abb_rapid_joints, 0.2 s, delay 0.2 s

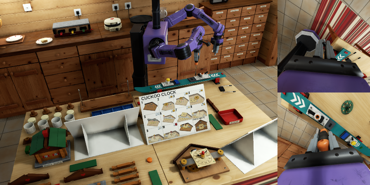R joints 113 49 83 127 72 110 62, 362 -131 235, 3 -2 -100, -35 -94 1, 33. L joints 117 29 56 88 -39 -87 -62, 536 141 168, 0 0 -100, 70 -71 0, 12. Torso joints 736. Base. Camera 246 -1825 1078, -17 80 -57, 98 17 -6
T_ROB_R: MoveAbsJ [113.3,49.1,82.7,127.0,71.8,109.7,61.9], vmax, fine, tool0;
T_ROB_R: g_MoveTo 32.6;
T_ROB_L: MoveAbsJ [116.8,28.8,56.4,88.3,-39.2,-86.7,-61.6], vmax, fine, tool0;
T_ROB_L: g_MoveTo 11.9;
Set_torso [736.4];
Set_base [0.0,0.0,0.0];

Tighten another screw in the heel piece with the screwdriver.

T_ROB_R: MoveAbsJ [117.3,50.5,78.8,127.5,75.9,104.8,-2.1], vmax, fine, tool0;
T_ROB_R: g_MoveTo 0.4;
T_ROB_L: g_MoveTo 0.0;
